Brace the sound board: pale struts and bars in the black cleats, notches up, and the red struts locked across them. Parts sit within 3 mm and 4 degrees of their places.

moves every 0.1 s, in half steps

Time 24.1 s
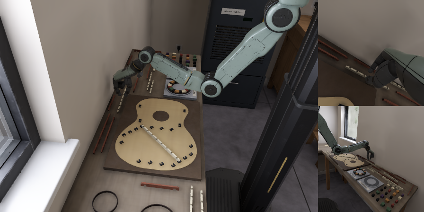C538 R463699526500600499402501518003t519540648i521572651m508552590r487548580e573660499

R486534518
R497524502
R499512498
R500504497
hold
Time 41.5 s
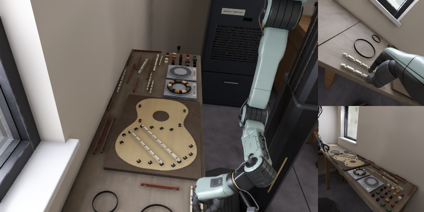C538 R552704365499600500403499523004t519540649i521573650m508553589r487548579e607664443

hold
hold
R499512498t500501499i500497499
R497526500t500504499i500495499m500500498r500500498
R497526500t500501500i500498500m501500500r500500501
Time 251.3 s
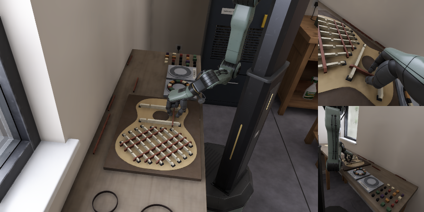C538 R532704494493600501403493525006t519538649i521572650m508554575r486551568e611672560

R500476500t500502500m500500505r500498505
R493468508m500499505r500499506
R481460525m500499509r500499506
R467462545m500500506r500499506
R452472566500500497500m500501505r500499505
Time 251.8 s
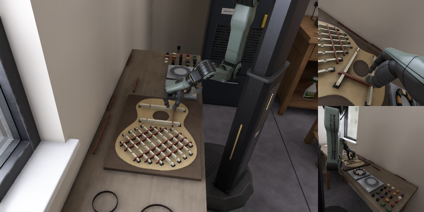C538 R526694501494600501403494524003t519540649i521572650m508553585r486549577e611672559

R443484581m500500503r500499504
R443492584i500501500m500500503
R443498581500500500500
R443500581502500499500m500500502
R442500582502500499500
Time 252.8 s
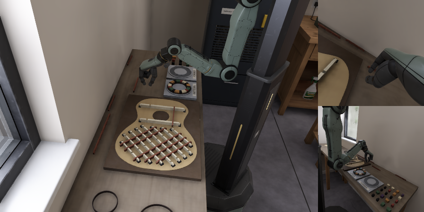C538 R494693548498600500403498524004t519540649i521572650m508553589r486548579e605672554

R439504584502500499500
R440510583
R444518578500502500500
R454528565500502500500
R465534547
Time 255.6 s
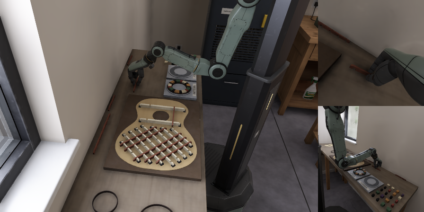C538 R478710571500600500403500523000t520545648i522567650m508553589r487549579e592671556

hold
R500498500i501493498m500500496r500500496
R500492500m500500496r500500497
R500486500m500500496r500500497
R500478500m500500496r500500497
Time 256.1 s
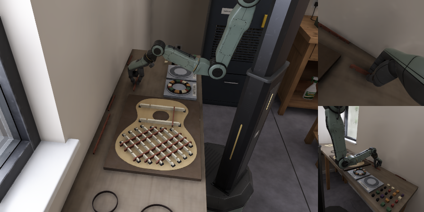C538 R478708571500600500403500523000t520546648i522566650m508552582r487549573e592671556

R500470497
R507462482m500500496r500501497
R512456463
R518456438501500502500m500501497r500501497
R525460421
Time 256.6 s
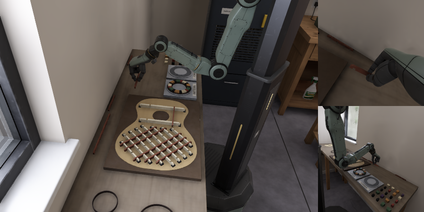C538 R481696560499600501403499523000t520545648i522566650m508553577r487550569e592671555

R529470410501500502500m500501498r499501498
R528482408
R528492405498500501500
R528498405498500501500
R528500405500500503500
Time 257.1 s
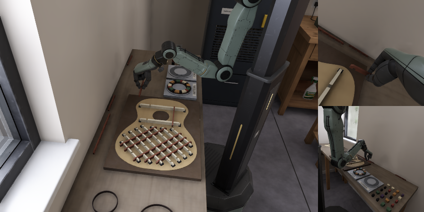C538 R489693534496600502403496524000t520545648i522566650m508554576r486551568e597672552

R528502405
R528502405498500501500
R528502405498500501500
R530504407498500501500
R528506411
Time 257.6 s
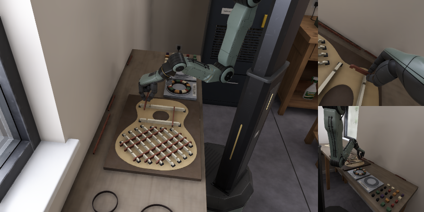C538 R497694508494600502403494524000t520545648i522566650m508554576r486551568e597672548

R523514425500500500500
R518522441
R510526467
R503524490
R500514500
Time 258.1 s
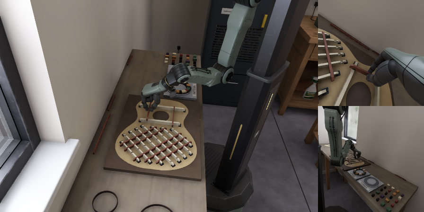C538 R500699497494600502403494524000t520545648i522566650m508554576r486551568e597672545

R500504500498500501500
hold
hold
R501500502498498501500
R502500503
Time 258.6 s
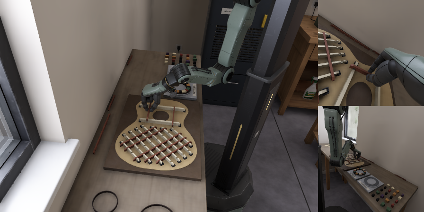C538 R500700497493600501403493524000t520545648i522566650m508554576r486551568e597672546

R502508503
R501516502
R497516500
R496510501
R497506500
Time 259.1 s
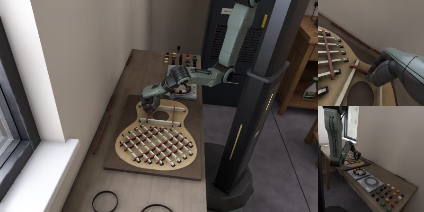C538 R500703497493600501403493524000t520546648i522566650m508554576r486551568e598672547

R498506501
R500508500
R500510500
hold
hold
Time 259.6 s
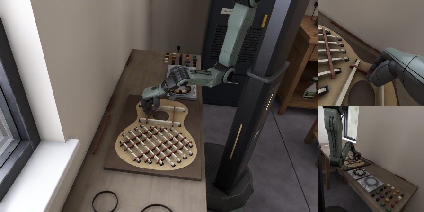C538 R500705497493600501403493524000t519546648i522566650m508554576r486551568e598672547

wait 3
Rt501503499i501497499r500501500
Rt500499500i500499500r500500501
Ri500501500r500499500
Rr500499500
Rt500499500i500501500
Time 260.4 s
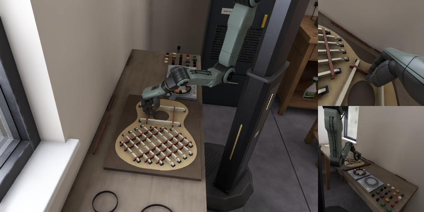C538 R500705497493600501403493524000t519544648i522567650m508554576r486550568e598672547

Ri500502500
Rt500497500i499504500
Ri499503500m500500501
Ri499503500m500500502r500499505
Ri500502500m500499509r501498507
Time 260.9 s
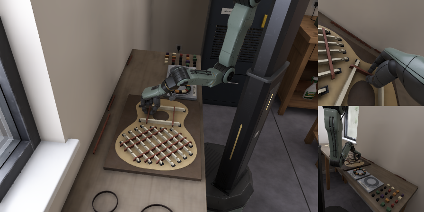C538 R500705497493600501403493524002t519541648i521571650m508554577r486550569e598672547

R500496500t500499501m500499506r501498508
R500490500i500501500m500497506r500500507
R500482500m500499505r500500505
R500476500m500499504
R498468511
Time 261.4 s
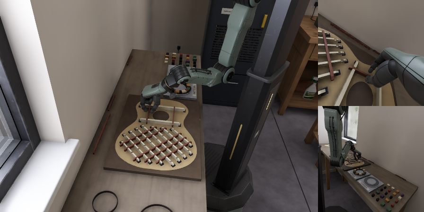C538 R500701497493600501403493524003t519540649i521573650m508551587r487548579e598672546

R494460532500500503500m500501502
R488464560
R483476586501500504500m500501502
R478486600502502506500
R478494603500502507500
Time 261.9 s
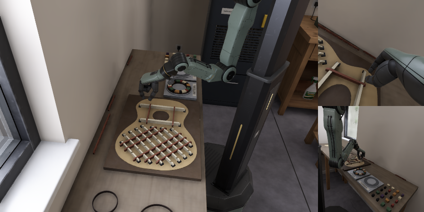C538 R496693516490599501403490524003t519540649i521573650m508552589r487548579e601672551

R478498603500502507500
R478500603500502507500
R479500604502502509500
R478500603502502509500
R478502603502504509500
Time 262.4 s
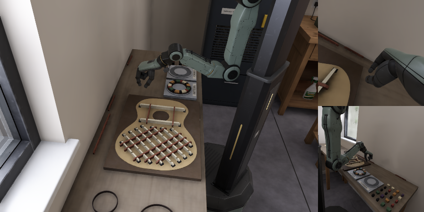C538 R490693544483599501405483525004t519540649i521573650m508552589r487548579e608673554

R478502603502504509500
R478502603502502509500
R478500603503502510500
R478500603503504510500
R478500603502504509500
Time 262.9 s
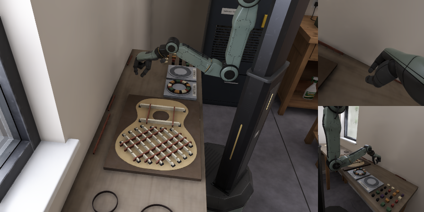C538 R483693573475597502407475527004t519540649i521573650m508552589r487548579e607673554

R478500603502504509500
R478500603502502509500
R478502603503502508500
R478500603503504508500
R478500600502504509500
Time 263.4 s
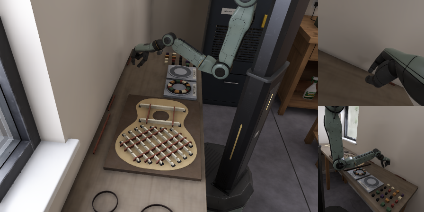C538 R477693602468595503410468529004t519540649i521573650m508552589r487548579e598672559

R478502603502502509500
R478504603503502508500
R478508603503504508500
R480518599502504506500
R479528594502502506500
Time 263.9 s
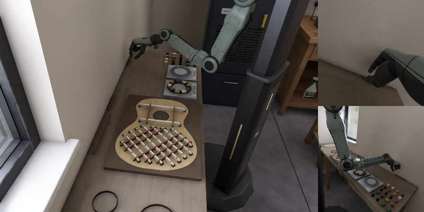C538 R471695631461592505413462530004t519540649i521573650m508552589r487548579e587669570

R481538585502502506500
R485542569501502504500
R490540546
R495534519
R497524502
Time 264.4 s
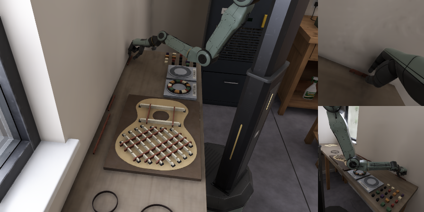C538 R467705647459591505414459531003t519540649i521573650m508552589r487548579e581666580

R499510498
hold
hold
Rt502511498i503507500m499497494r500499494
Rt505527491m499499492
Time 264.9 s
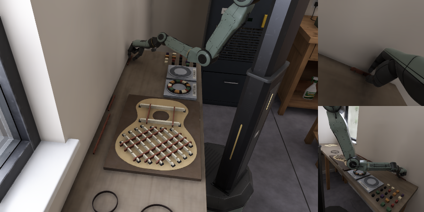C538 R467707647459591506414459531000t520546648i523576650m508551586r487548576e581666580

Ri503507500m499499492r500498495
Ri503507500m500499494r500498496
Ri503507500m500498495
Ri502508500m500498497
Ri501509500
